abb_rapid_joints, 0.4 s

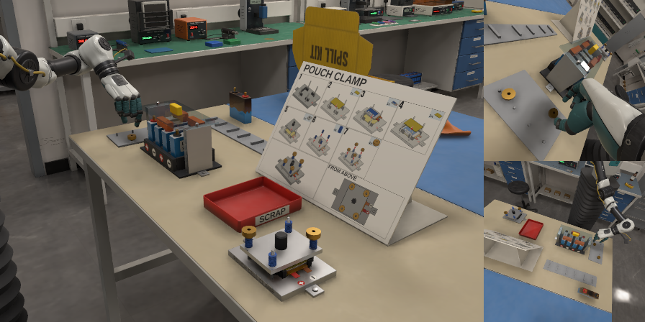R joints 44 -15 42 -45 -102 113, 550 -190 66, 0 0 -100, -24 -97 0, 24, tips 15 20 125, 15 74 125, 6 44 75, -10 40 66, -21 39 60. Torso joints 415. Base. Camera -525 -1067 514, 83 40 -40, 43 -90 -1
MoveAbsJ [43.8,-14.9,42.0,-44.8,-101.8,112.6], vmax, fine, tool0;
g_MoveTo 24.0;
Set_thumb [14.8,19.8,124.5];
Set_index [14.9,74.0,125.3];
Set_middle [6.2,43.8,74.6];
Set_ring [-9.6,40.1,66.0];
Set_little [-21.1,38.7,59.8];
Set_torso [415.5];
Set_base [0.0,0.0,0.0];

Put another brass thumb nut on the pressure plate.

MoveAbsJ [43.8,-14.7,41.2,-44.6,-101.1,113.0], vmax, fine, tool0;
Set_thumb [14.9,19.8,124.5];
Set_index [14.8,74.0,125.3];
Set_middle [6.6,43.3,74.8];
Set_ring [-9.7,40.1,65.4];
Set_little [-20.9,38.6,59.9];
